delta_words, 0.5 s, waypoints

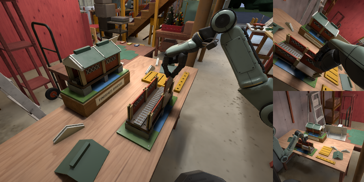R 164 284 526, -5 100 1, -88 -5 47, 0, tips 20 45 148, 31 65 149, 9 64 150, -13 52 68. Base. Camera 508, 1 59 81, 100 -2 0

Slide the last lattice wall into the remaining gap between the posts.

R down 42 open 1t501513495i499495498m499493497r500499500 B500500501
